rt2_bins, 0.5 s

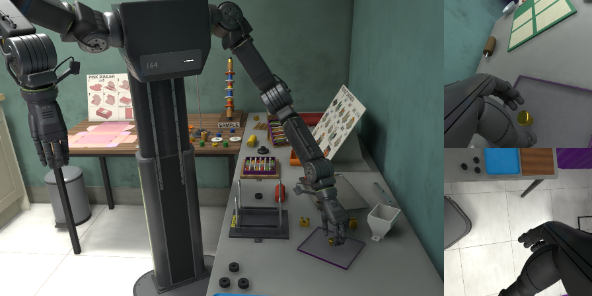R 421 -360 445, -70 -12 -71, 70 13 -71, 81, tips 13 -10 103, 18 89 104, 3 90 105, -11 90 102, -24 88 86. L 523 315 34, 0 0 -100, -100 6 0, 40, tips 12 -13 105, 20 -65 106, 5 -65 105, -8 -34 55, -18 -33 51. Base. Camera 1260 -323 716, -86 36 -37, 40 91 -6

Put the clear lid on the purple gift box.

0 128 128 128 128 128 128 0 128 128 128 128 128 128 128 128 128 128 128 128 128 128 128 128 128 128 128 128 128 166 128 123 128 128 134 128 128 133 128 128 128 128 128 128 128 128 128 128
